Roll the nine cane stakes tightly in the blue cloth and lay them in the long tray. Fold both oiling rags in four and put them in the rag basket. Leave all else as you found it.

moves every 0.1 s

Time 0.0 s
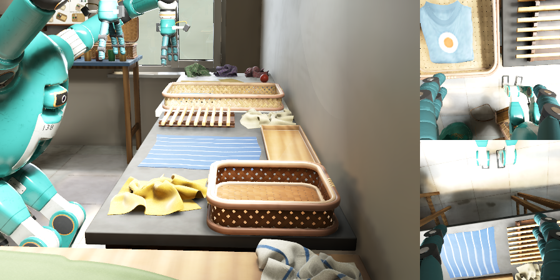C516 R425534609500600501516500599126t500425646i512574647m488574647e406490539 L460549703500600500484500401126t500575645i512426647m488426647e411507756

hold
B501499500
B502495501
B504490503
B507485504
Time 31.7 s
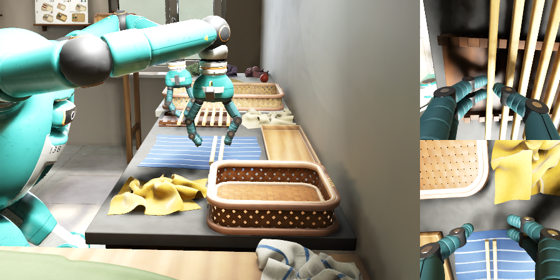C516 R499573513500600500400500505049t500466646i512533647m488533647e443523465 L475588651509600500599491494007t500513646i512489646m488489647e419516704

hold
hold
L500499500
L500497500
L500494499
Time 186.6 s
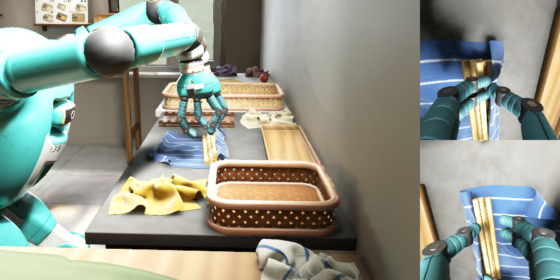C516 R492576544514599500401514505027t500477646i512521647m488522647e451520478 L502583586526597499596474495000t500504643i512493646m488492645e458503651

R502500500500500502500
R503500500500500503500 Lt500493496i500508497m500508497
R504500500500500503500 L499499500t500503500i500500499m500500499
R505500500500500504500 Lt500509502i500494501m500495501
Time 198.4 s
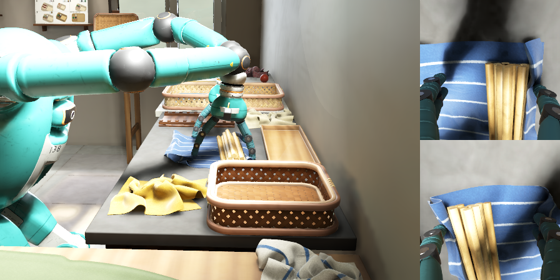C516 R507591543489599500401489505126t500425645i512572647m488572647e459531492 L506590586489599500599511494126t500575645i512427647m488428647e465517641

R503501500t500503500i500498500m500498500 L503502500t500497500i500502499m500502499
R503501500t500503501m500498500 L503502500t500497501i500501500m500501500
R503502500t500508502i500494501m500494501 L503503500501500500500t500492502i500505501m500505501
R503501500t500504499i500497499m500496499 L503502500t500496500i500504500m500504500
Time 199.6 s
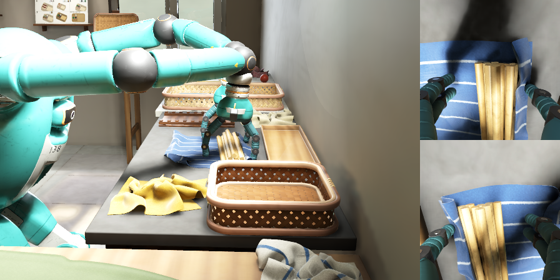C516 R510591543489599500401489505104t500438646i512560647m488559647e459531495 L510590585490599501599510494104t500562646i512440647m488440647e466518638

R503501500500500499500t500506500i500495500m500495500 L503502500t500494500i500505500m500505500
R503501500t500502500i500495500m500496500 L502502500500500500500t500498500i500505500m500505500
R502502500500500499500t500503500m500497500 L502502500500500499500t500498500i500505500m500504500
R501502500500500498500t500503500 L501503500500500498500t500498500m500503500
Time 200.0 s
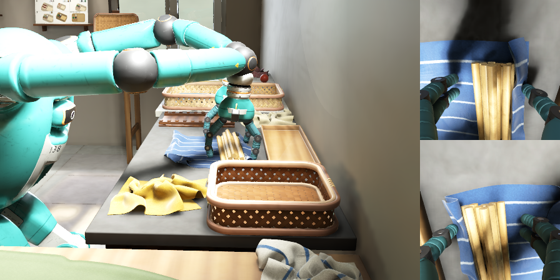C516 R512591543490600500401490505093t500443646i512553647m488553647e460531495 L511590585491600500599509494093t500557645i512446647m488446647e466519638

R500503500500500496500t500503500 L501503500500500496500t500497500
R500504500500500495500i500497500m500497500e497497491 L500504500500500495500t500500501
R500503500500500495500t500508500i500492500m500492500e497495492 L499504501500500495500t500495501i500506500m500506500
R499503500500500496500t500502500i500499500m500498500 L499504501500500496500t500490500i500510500m500510500
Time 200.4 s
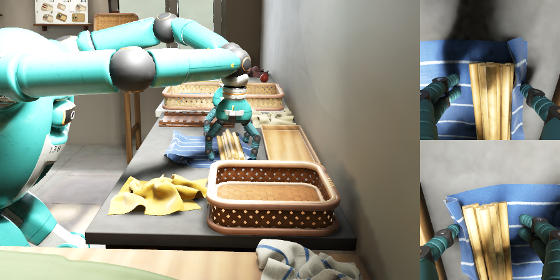C516 R512592543498600500400498505087t500446645i512550647m488550647e458530492 L511591585498600500600502494089t500554646i512448647m488449647e465517640

R500504499500500496500i500502500m500503500 L500504500500500497500t500499500i500499500m500499500
R500503499500500497500t500498500 L500504500500500498500t500502499m500496500
Rt500496500i500507500m500507500 L500504500500500498500t500507499i500493500m500493500
R499504500t500497500i500507500m500507500 L499505500t500504500i500493500m500493500
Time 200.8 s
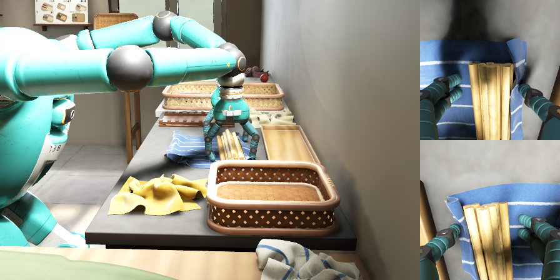C516 R512592543502600500400502505087t500446645i512550646m488551646e458530490 L511591585501600500600499494086t500553645i512450646m488449646e465516641

R498504500t500498500 L498505500i500493500m500493500
R497504500t500497500i500508500m500508500 L497505501t500503500i500491500m500491500
R497504500t500498500 L497505501t500501500i500494500m500493500
R497504500t500495500i500509500m500509500 L497505501t500505500i500491500m500491500
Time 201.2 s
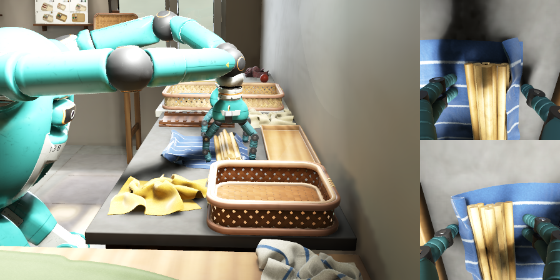C516 R511592543501600500400501505097t500443646i512557647m488558646e458530490 L510591585501600500600499494097t500556645i512442646m488442646e465516642

R497504500t500497500 L497504500t500503500
R497504500t500495500i500508499m500508499 L497504500t500506500i500491500m500491500
R497504499t500496500i500506499m500506499 L497504501
R497504499t500495500i500507499m500507499 L497504501t500505500i500494500m500494500
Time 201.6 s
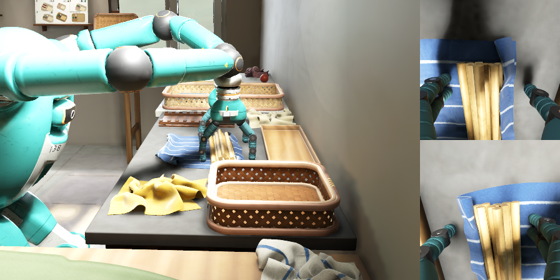C516 R509593543501600500400501505110t500438646i512565646m488566646e457530489 L509592585501600500600499494111t500562646i512434646m488433646e465515642

R497503500t500496500i500506500 L497504500t500505500i500495500m500495500
R497503500t500496500i500505500m500505500 L497503500t500505500i500496500m500496500
R497503500t500496500i500504500m500504500 L497503500t500505500i500496500m500496500
R497503500t500496500i500503500m500503501 L497503500
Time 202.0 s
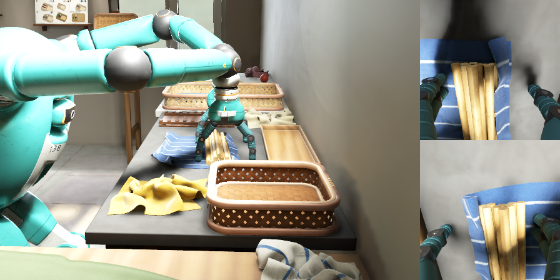C516 R508593543501600500400501505122t500433646i512572645m488572645e457530488 L508592585501600500600499494123t500568646i512428646m488428646e464515643

R498503500t500495500i500504500m500504500 L497503500t500504500i500496500m500497500
R498503500m500502501 L497503500t500503500i500498500
R497503500t500496500i500503500m500503500 L497503500t500504500i500498500m500498500
R497503500t500497500i500501501m500501501 L497503501t500503500
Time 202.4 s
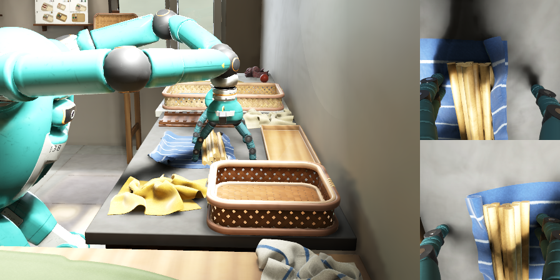C516 R507593543501600500400501505126t500428645i512576645m488577645e457530487 L507592585501600500600499494126t500572645i512424646m488424645e464515644

R497503500t500497500 L497502501t500503500
Rm500498501 Lm500501501
Ri500498501m500497501 L499503500i500501501
Ri500497501m500497501 Li500502501m500502501e499498500
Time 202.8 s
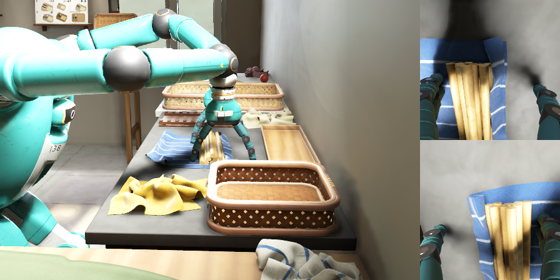C516 R506593543501600500400501505126t500425645i512578646m488578646e457530487 L506592586501600500600499494126t500575645i512423645m488423646e464514644

Ri500496502m500496502 Lm500503501
Rm500495502 Li500503501
Ri500496502m500495502 L500503500500500499500i500503501m500503501
R500502500i500495501m500495502 Lm500503502
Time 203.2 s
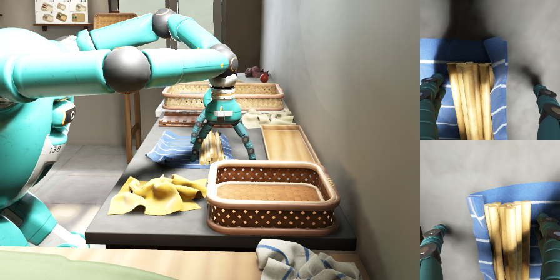C516 R506593543501600500400500505126t500425645i512577646m488576646e457530487 L505592586501600500600499494126t500575645i512424646m488424646e464514644

R500501501m500495502 Li500503501m500503502
R500498502i500495501m500495502 Li500503502m500504502
R499494505500500497500 Li500504502
R498490509500500496500i500499500
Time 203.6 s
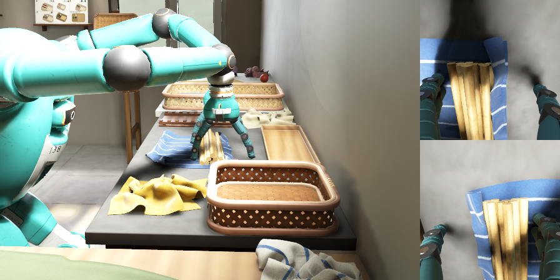C516 R506592544502600500400502505126t500425645i512572647m488572648e457529487 L505592586500600500600500494126t500575645i512424646m488425647e464514644

R498489516500500496500i500502500m500501499e501490507 Lm500504501
R499492523500500496500m500502499 Li500504501m500504501
R499497528499500497500m500503499 Li500504501m500504501
R500500530500500497500 Li500505501
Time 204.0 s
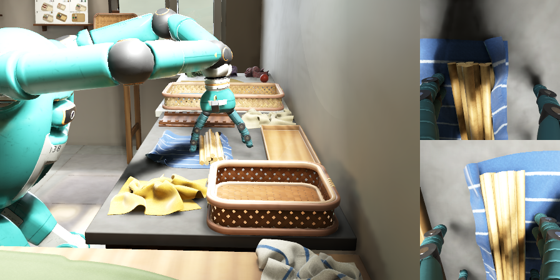C516 R505588555508600499400508505126t500425646i512574647m488574647e458527493 L505592586500600500600500494126t500575645i512425646m488425646e464514644

R501501525 Li500505502m500505502
R501503519500500498500m500499500
R501504511m500499500
R501505505t500501500i500499500 Li500505502
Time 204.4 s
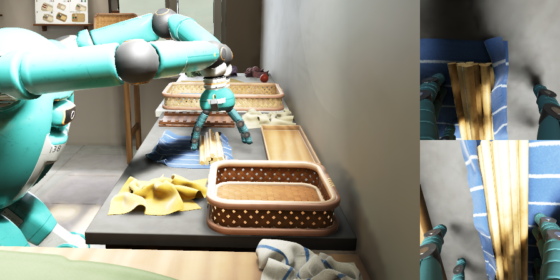C516 R505589562511599500401511505126t500425645i512574647m488573647e460527499 L505592586500600500600500494126t500575645i512425646m488425646e464514644

R502504501t500505502i500496501m500497501 Lm500505502
R502502501t500503500i500497500m500497500
R502501501t500503501i500498500m500498500
R503501500t500508502i500495501m500495501 Li500505502m500506502
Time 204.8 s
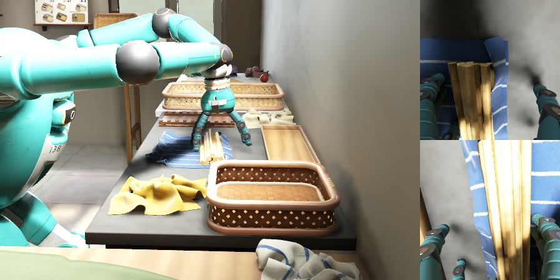C516 R506590563511599500401511505125t500429646i512570648m488571647e460528500 L505592586500600500600500494126t500575645i512426646m488425646e464514644

R503501499t500514504i500490503m500489503
R503501500t500514503i500490503
R503501500t500511502i500491502m500490503
R503500500m500494501 Li500505502
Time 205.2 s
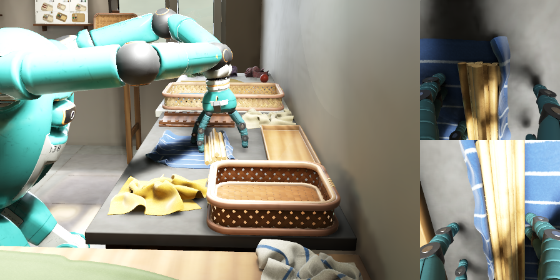C516 R507590563510599500401510505100t500444650i512560650m488561650e460528500 L505592586500600500600500494126t500575645i512426646m488426647e464514644

R503500499t500506500i500494500m500493501
R503501500t500503499m500495500
R503501500t500505498i500494499m500494499
R503501500t500507498i500493499m500492499
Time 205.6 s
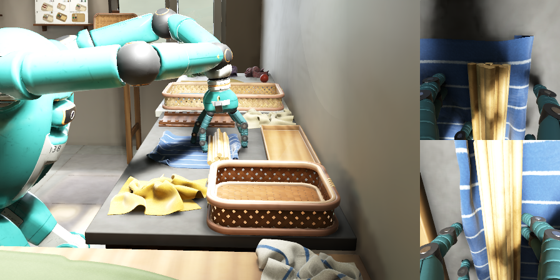C516 R508590563510599500401510505088t500450649i512554650m488555650e460529501 L505592586500600500600500494126t500575645i512426647m488426647e464514644

Rt500508498i500492499m500491499 Lm500504502
Rt500502498i500497498m500496498
Rt500496498i500501498m500501498
Rt500492499i500505499m500505499
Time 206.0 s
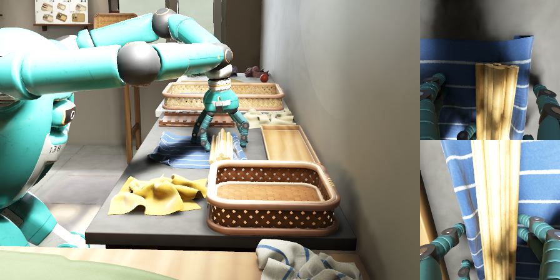C516 R509590563511599500401511505081t500452647i512550648m488550648e460529501 L505592586500600500600500494126t500575645i512426647m488426647e464514644

R501500500t500488499i500508499m500508499 Li500506502
Rt500488499i500510499m500510499
Rt500490499
Li500505502
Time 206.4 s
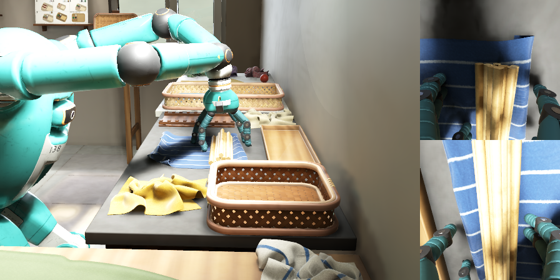C516 R509590563511599500401511505103t500439646i512560647m488560647e460529501 L505592586500600500600500494126t500575645i512427647m488426647e464514644

Lm500504501
hold
Li500504502
hold
hold
Lm500503501
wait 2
L501502501i500504501
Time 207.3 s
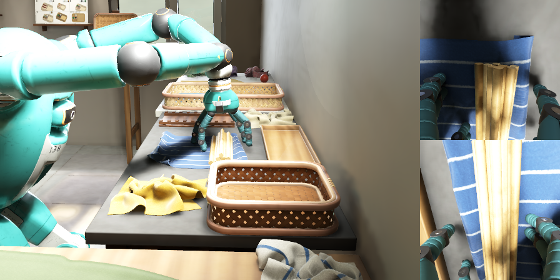C516 R509590563511599500401511505106t500438646i512561647m488561647e460529501 L505592585500600500600500494126t500575645i512426647m488427647e464514644

R500501500 L501502501500500497500
L500500500499500495500
R500502500 L500499500499500494500
R499502500 L500499500500500494500m500502501
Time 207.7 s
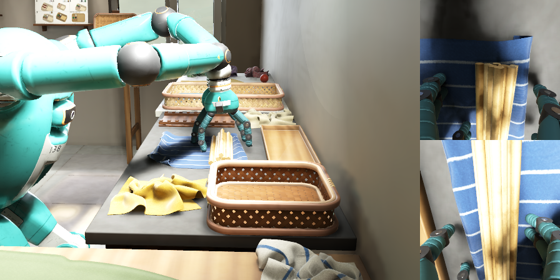C516 R509591563511599500401511505106t500438646i512561647m488561647e460529501 L505591586504600499600496494126t500575645i512427647m488427647e463512645

R498502500 L499498500500500494500i500503501
R497502500 L497499501500500495500
R495502500 L496500501500500496500m500501501
R493502500 L494501501
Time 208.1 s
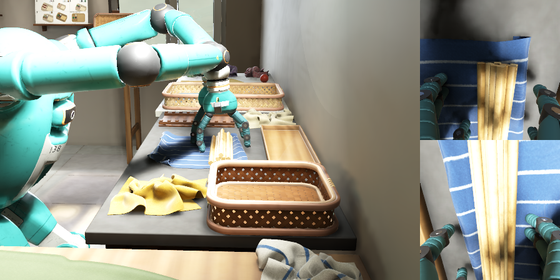C516 R507591563510599500401510505106t500438646i512560647m488560647e460529500 L504590586510600499599490494126t500575645i512429647m488428647e462510647

R492502500e499497496 L492501501i500500501
R492502500i500501500e499497496 L491502501i500499500m500499500
R492502500e499498496 L492502501m500498500
R491502500i500502500 L492502500i500498499m500498499
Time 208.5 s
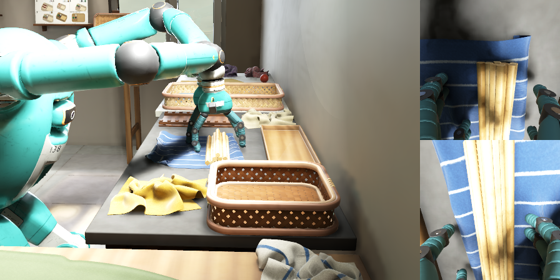C516 R504591563510599500401510505105t500438646i512560647m488560647e460528499 L501590586510599500599490494126t500575645i512429648m488428648e461509649

R491502500m500502500 L492502500m500498499
R492502500 L492502501i500498499m500498499
R493502500i500502499 L492502501m500498499
R495502500 L494502500i500498500m500498499
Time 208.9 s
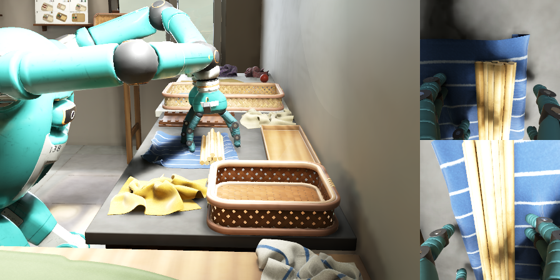C516 R501591563510599500401510505106t500438646i512561647m488561647e459527497 L498590586510599499599490494126t500575645i512427647m488427647e461508650

R496502500 L497502500500500499500
L498501501i500499500
Rm500501499 L499501501
hold
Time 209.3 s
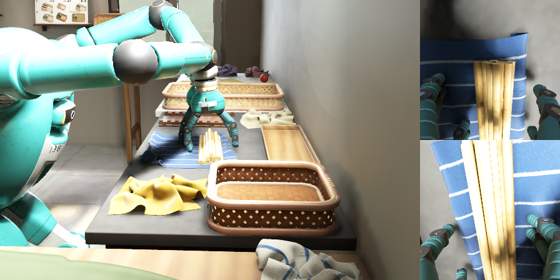C516 R499591563510599500401510505106t500438646i512561646m488561646e459527497 L496590586511599499599489494126t500575645i512425647m488425646e461508650

hold
Rm500501500 Li500501500
hold
Ri500500501 Lm500501500
R500500500t500501500i500499501m500499501 Lt500499500i500502500m500502500
R500499500 L500499500
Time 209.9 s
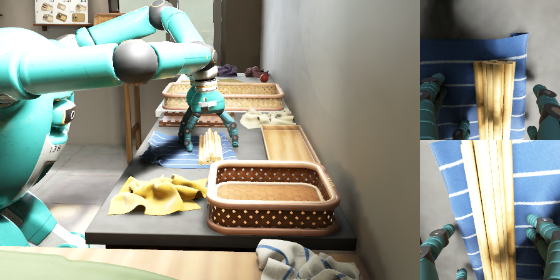C516 R499591563510599500401510505106t500438646i512561647m488561647e459527497 L496590586510599499599489494126t500575645i512425646m488426646e461508650

R500496499500500500500t500502500i500498500m500497500 L501496500500500500500t500498501i500503501m500502501
R500492498500500501500t500508501i500494501m500493501 L501492500500500501500t500491503i500507503m500507503
R500490498500500502500t500504500i500496500m500496500 L501490500500500501500t500495500i500505500m500505500
R501489499t500503500i500496500m500497500 L501490500500500502500
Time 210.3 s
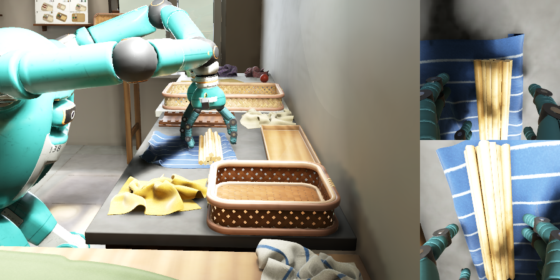C516 R499588562508600500400508505096t500443646i512556647m488556647e459526497 L496587586509600499599491494119t500568647i512432648m488432648e460507650

R501489498500500501500t500501499i500497499m500496499 L501490500t500500498i500502499m500501499
R500489498500500502500i500497500 L501489499500500502500t500498499i500502499m500502499
R500489498t500502500i500496500m500495500 L501490499500500502500t500497500i500504500m500504500
R501490497500500502500t500503500i500496500 L502491499500500502500t500496500i500504500m500504500
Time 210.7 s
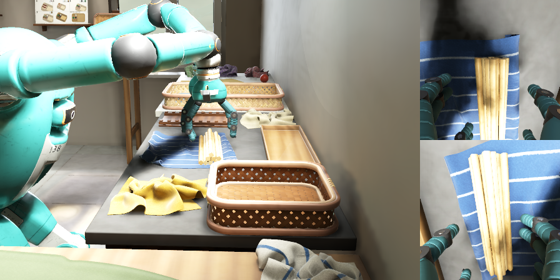C516 R499583562506600500400506505091t500444645i512553647m488552646e459524497 L497582586506600499600494494114t500566646i512435647m488435647e460506650

R503493495500500502500t500504500i500496500m500495500 L503494500500500502500t500496500i500505500m500504500
R504496494500500502500t500504500i500496500 L504496499500500502500i500504500m500504500
R505498492500500502500t500504500i500495500m500495500 L505498499500500502500t500498500i500504500m500504500
R505500492500500502500t500503500 L506500499500500502500t500498500i500505500m500504500
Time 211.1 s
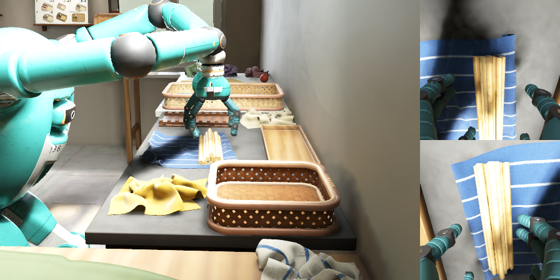C516 R501581559503600500400503505081t500449645i512548647m488547646e459524496 L499580586503600499600497494105t500563646i512440647m488440647e460506649

R505500491500500502500t500503500i500495500m500495500 L506500499501500502500t500492500m500504500
R505500491500500502500t500503500i500496500 L506500498501500502500t500497500i500505500m500504500
R506499491500500503500t500504500i500495500m500495500 L506500498500500502500t500491500i500505500m500504500
R506499492500500503500t500504500i500496500 L506500499500500502500t500498500i500505500m500505500
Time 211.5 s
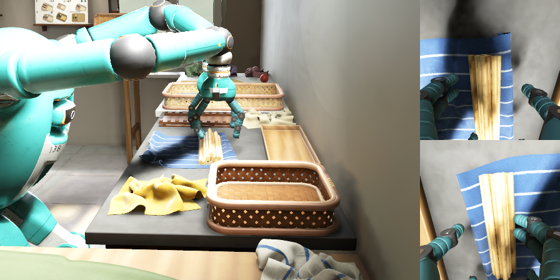C516 R503581555499600500400499505072t500453645i512543647m488542646e459524495 L501580585500600500600500494093t500555646i512446647m488444647e461508646

R505500493500500502500t500509500i500495500m500495500e500498499 L506499499500500502500t500491500i500505500m500505500
R505500492500500502500t500504500i500496500e500498499 L506499499500500503500i500505500m500505500
R506499491500500502500t500505500i500495500m500495500e500500499 L506500499t500492500i500505500m500505500
R505500492500500502500t500505500i500496500e500501499 L506501499500500502500i500505500m500505500
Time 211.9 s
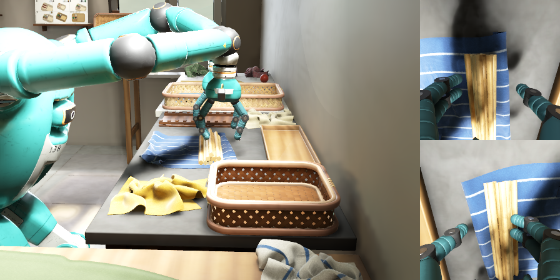C516 R506581551496600500400496505062t500459645i512538647m488537646e458524495 L504580584496600500600504494080t500548646i512452647m488450647e463509643

R505499492500500502500i500495500m500495500 L506499499500500502500t500494500i500505500m500505500
R506499491500500502500t500505500i500496500 L506499499500500502500i500505500m500505500
R506500491500500502500t500505500i500495500m500495500 L506500498500500502500t500494500i500505500m500505500
R505500492500500502500t500505500 L506500498500500502500i500505500m500505500
